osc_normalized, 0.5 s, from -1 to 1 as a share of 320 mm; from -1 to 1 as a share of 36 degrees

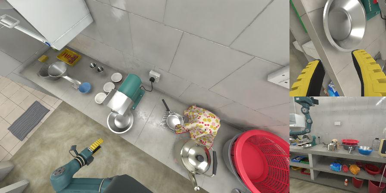R 44 260 209, 64 -4 -77, 76 -5 64, 50. Base. Camera 248 28 939, 31 18 -93, 50 -87 0

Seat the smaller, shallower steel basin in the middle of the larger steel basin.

[0.064, 0.041, -0.119, -0.006, -0.060, 0.000, -0.07, 0.000, -0.001, 0.000]
